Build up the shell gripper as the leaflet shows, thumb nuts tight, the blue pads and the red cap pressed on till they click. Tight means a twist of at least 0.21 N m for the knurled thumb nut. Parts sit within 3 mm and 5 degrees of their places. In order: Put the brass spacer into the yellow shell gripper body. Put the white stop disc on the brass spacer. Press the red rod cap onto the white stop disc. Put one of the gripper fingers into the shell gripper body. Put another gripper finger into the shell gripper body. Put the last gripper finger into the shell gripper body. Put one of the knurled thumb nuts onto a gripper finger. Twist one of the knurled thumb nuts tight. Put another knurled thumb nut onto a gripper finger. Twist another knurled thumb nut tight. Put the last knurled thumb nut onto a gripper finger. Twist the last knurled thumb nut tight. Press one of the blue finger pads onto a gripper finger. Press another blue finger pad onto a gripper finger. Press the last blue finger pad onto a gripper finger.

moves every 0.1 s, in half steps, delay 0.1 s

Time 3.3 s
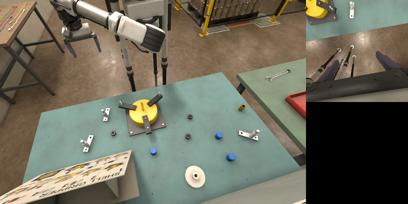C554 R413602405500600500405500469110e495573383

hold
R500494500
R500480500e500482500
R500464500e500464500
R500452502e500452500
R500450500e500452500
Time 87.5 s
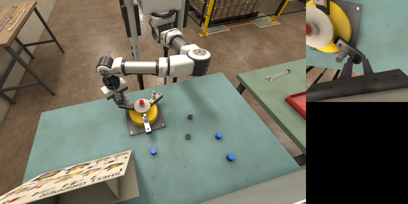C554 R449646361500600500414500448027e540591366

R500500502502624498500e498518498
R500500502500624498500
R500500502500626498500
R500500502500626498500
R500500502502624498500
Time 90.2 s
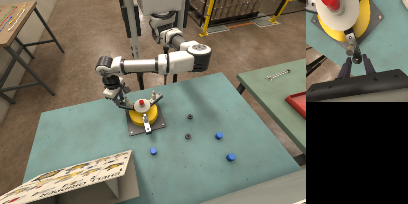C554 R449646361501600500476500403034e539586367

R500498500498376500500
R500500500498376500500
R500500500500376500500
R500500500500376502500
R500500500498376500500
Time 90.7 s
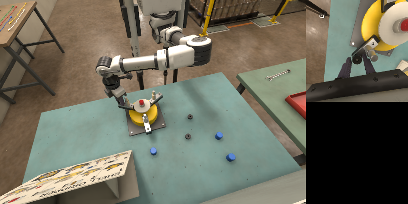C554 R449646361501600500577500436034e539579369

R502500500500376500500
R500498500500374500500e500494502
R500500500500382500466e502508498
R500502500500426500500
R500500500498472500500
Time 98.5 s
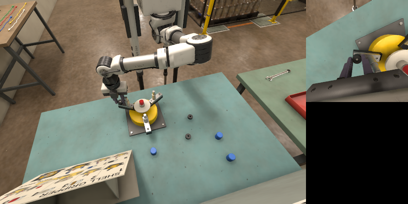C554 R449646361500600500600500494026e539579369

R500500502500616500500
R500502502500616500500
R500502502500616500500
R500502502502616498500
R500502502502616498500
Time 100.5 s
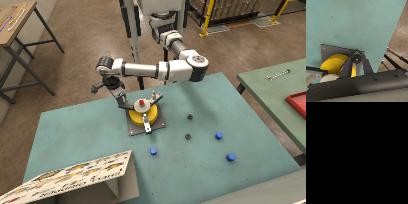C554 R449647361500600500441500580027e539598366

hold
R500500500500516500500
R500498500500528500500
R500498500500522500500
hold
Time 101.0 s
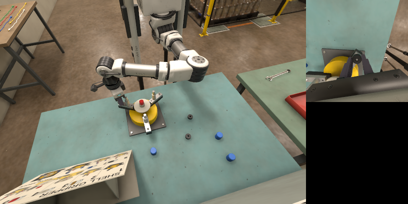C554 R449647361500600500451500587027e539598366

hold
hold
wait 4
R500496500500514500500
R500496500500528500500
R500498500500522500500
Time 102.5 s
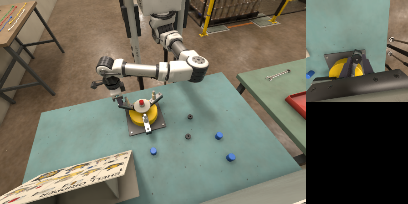C554 R449646361500600500466500594035e539599366

hold
hold
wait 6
R500502500
hold
hold
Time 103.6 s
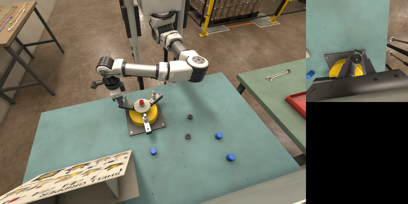C554 R449647361500600500466500594034e539599366

hold
R500474500
R502446500
R513422495500496500500
R525416489500486500500
R547430479500458500500e537432526
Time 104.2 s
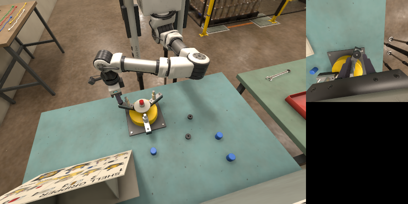C554 R450637361500600500465500594034e539594366

R563454475500430500500e556430538
R573474474500416500500e564456541
R573488476500416500500e562478539
R573500478500416500500
R572504482500414500516
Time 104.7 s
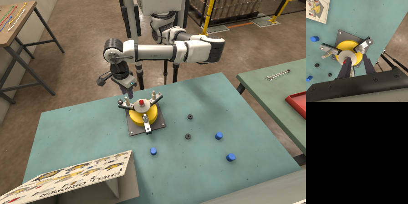C554 R466626355500600500420500559034e553581375

R572510484500414500500
R570512484500414500500
R568516485500414500500
R568516487500414500500
R568520489500414500500
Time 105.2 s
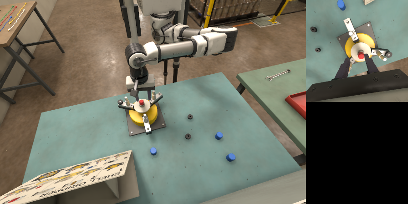C554 R484628351500600500401500486050e567579386

R568520489500414500500
R567522491500414500500
R567524493500414500500
R567528495500414500500
R567528495500414500500
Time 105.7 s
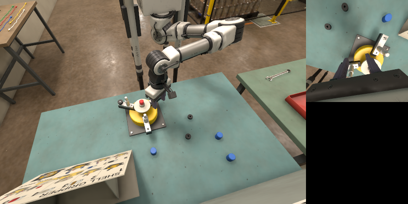C554 R502634348500600500440500420050e577577398

R567530497500414500500e525488545
R567532497500414500500
R568534499500414500500
R570536500498416500500
R570540502498416500500
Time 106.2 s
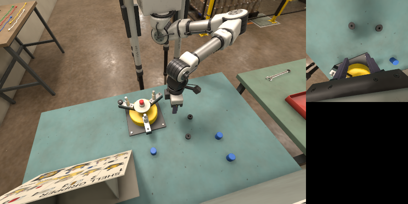C554 R519642347500600500514501401050e584575410

R570544504500416500500
R572550506500416500500
R570556508500424500500
R553554508500452500500
R536546506500480500500
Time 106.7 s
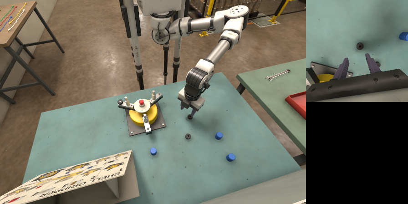C554 R538655348500600500578500437050e589577420

R518528504
hold
hold
hold
R500516498e501498492
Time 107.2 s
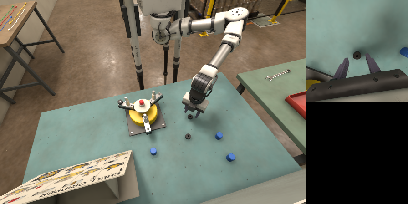C554 R542661349500600500583500444050e591579422

R500532498e501506488
R498538498e501514488
R496536500e501522490
R498520500500500498500
R500506500
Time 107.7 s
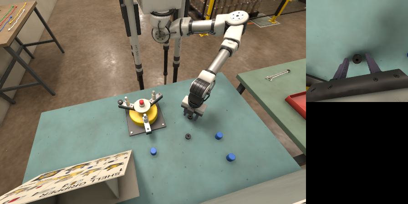C554 R542669349500600500583500444050e591582420

hold
R500500500500500500460
R500500500500500500460
R500500500500500500460
R500500500500500500460
R500500500500500500469
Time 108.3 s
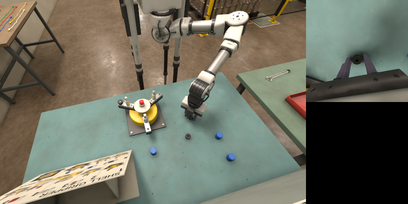C554 R542669349500600500583500444030e591582419

hold
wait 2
R496474504500496500500
R487448509500486500500
R476432516500460500500
R463430522500432502500
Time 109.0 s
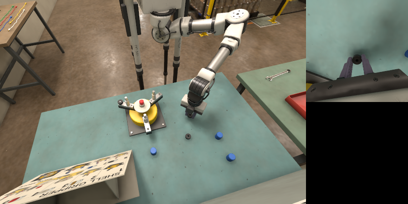C554 R541664349501600500585500447027e591579420

R457436525500418500500e495472510
R455446529500414500500e497486508
R453456529500414502500e502504502
R453458529500414502500e498494500
R452462531500414500500e495492493
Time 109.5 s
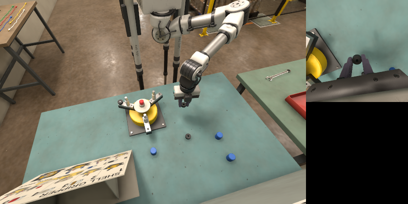C554 R530648356500600500599500514027e589572423

R450466531500412500500e495498489
R448470531500412500500e496500485
R448474533500414502500e492504481
R446478532500414502500e488486483
R444482534502412502500e489496475
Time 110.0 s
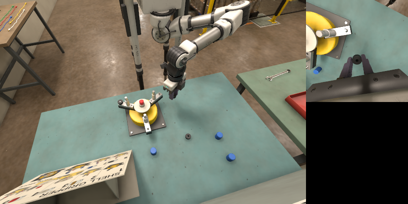C554 R517640365500600500560500580027e588571420

R442488536502412500500e483488470
R442496536500418500500e477474471
R452512531500440500500
R465524522500464502500
R483520510500484502500
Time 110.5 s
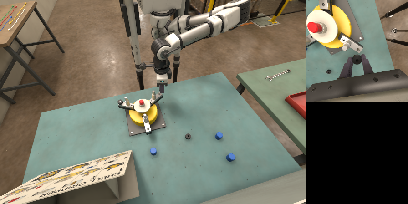C554 R503638374501600500494500600027e583566413

R494508503500494500500
hold
hold
R500508500
R500518500502500500500
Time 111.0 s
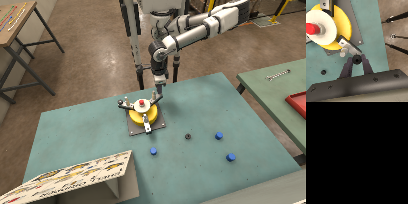C554 R501641375500600500486500599027e582566411

R500520500
R500518500
R500518500
R500516500
R500510500
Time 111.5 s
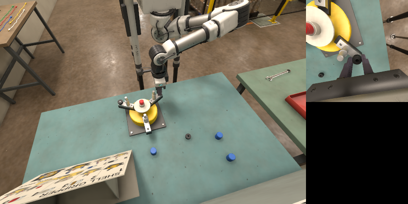C554 R501645375500600501486499599027e582567410

hold
hold
R500504502500548500500
R500504502500598500500
R500504502500620500500e513544493
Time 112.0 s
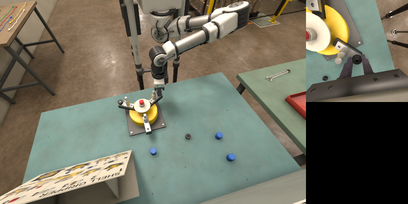C554 R501646375500600501508499600027e582568409

R500504502502622500500
R500504502502622500500
R500504502502622500500
R500504502502622500500
R500504502502622500500e507542493
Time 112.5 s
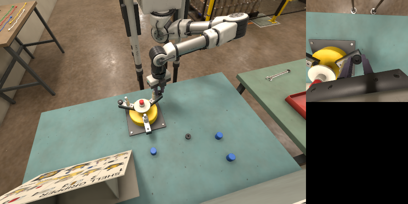C554 R501646375501600500592499540027e584578408

R500504502502622500500
R500504502502622500500
R500504502502622500500
R500504502502622500500
R500504502502622500500e501532494
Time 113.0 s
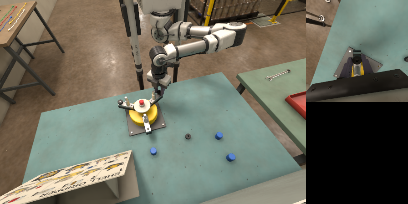C554 R501646375500600500578500437027e586586406

R500504502502624500500
R500504500502624498500
R500504500502622498500
R500504500502622500500e500530496
R500504500502622500500
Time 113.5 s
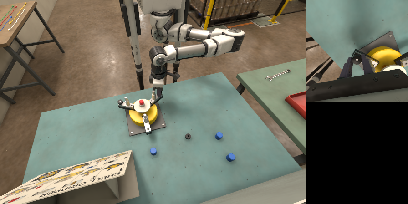C554 R501646375501600500481500402027e586592405

R500504500502622500500
R500504500502622500500
R500504500502622500500e498526496
R500504500502622500500
R500504500500622500500e498498500
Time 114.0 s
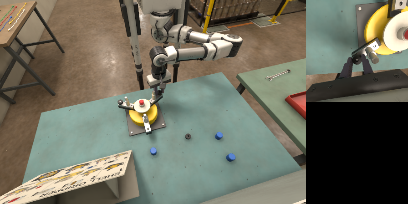C554 R501646375500600500404500471027e586599404

R500504500500622500500
R500504500500622500500
R500504500500614500510e498506498
R500504502500574500507
R500504500500530500500
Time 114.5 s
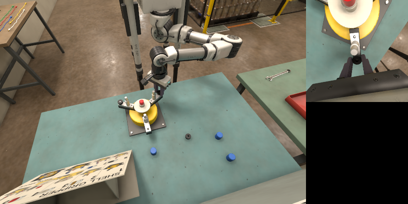C554 R501646375500600500426500568027e586600404

hold
R500500500
hold
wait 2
R500498500500450498500
R500498500500400498500
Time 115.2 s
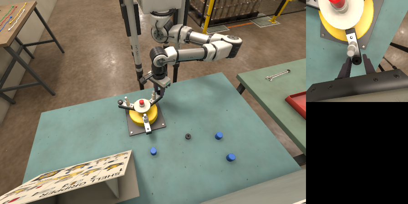C554 R501647375500600500430500572034e586600405

R500498500500378500500
R500500500500376500500
R502500500500376500500
R500498500500376500500
R500498500500376500500
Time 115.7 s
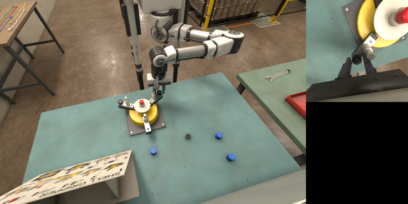C554 R501647375501600501402501479034e586594405

R500498500498376500500
R500500498498374500500
R500500500500374500500
R500500500500376500500
R500500500500376500500
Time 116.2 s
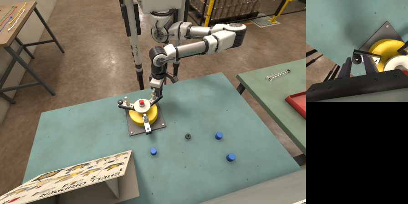C554 R501646375501600501476501403034e585586406

R500500500498376500500e497476506
R500498500498376500500
R500498500498376500500
R500500500500376500500
R500500500500376500500
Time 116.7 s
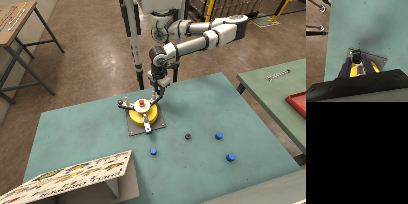C554 R501646375501600500577500436034e584578407

R500500500500376500500
R500500500498376500500e493470507
R500500500498376500500e502500502
R500500500500376500500
R500500500500384500466e500498500
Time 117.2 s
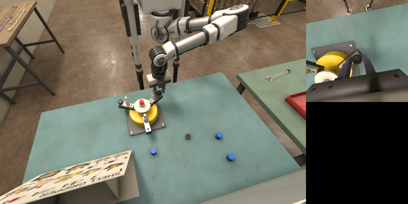C554 R501646375501600500591499541034e583572409

R500500500500424500500
R500500500500470500500e502508498
hold
hold
hold
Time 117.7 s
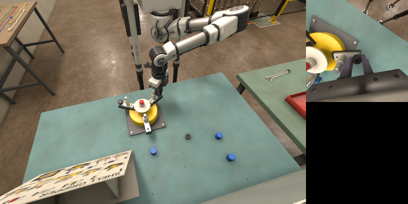C554 R501646375500600501555499583027e583572409

R500500500500508500500
R500500500500550500500
R500500500500596500500
R500500500500620500500
R500500500500624500500e509540493
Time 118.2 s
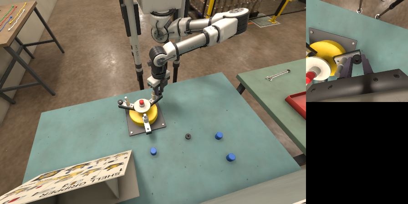C554 R501646375500600501580499560026e584574408

R500500500500624500500
R500500500500624500500
R500500500500624500500
R500500500502624500500
R500502500502624500500e501536492
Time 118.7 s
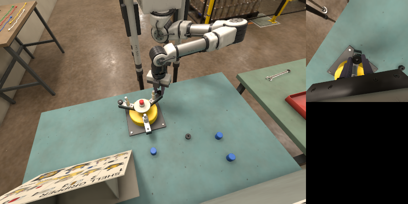C554 R501646375500600500589500455026e585583407

R500502500502624500500
R500502500502626500500
R498502500502626500500
R498502502502624500500
R498502502502624502500e498530496
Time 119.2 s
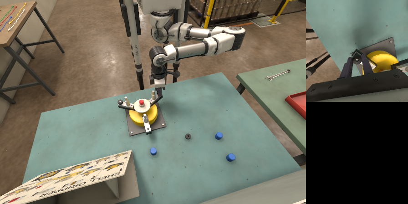C554 R501646375501600500497500400026e586591405

R500502502502624500500
R500502502502624500500
R500502502502624500500e498528496
R500502502502626500500
R500502502502626500500
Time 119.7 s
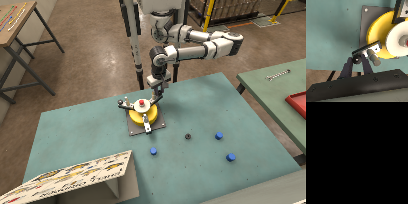C554 R501646375500600500409500458026e586598405

R500502502502624498500
R500502502502624498500e498484498
R500502502502616500510
R500502502500576500507
hold
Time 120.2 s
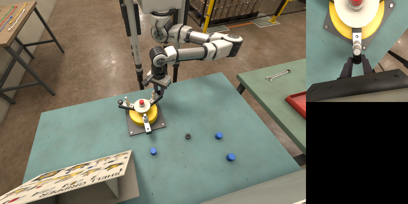C554 R501646375500600500422500562026e586598404

hold
hold
hold
hold
hold
R500498500500450500500
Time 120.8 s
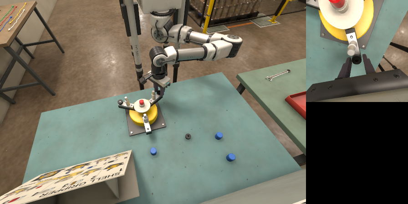C554 R501647375500600500430500572033e586599404

R500498500500402500500
R500500500500378500500
R500500500500376500500
R500500500500376500500
R500500500500376500500
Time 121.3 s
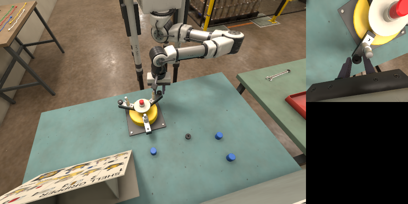C554 R501646375500600501400500490033e586595405

R500500500500376500500
R500500498498376500500
R500500498500376500500
R500498500500374500500
R500500500500374500500
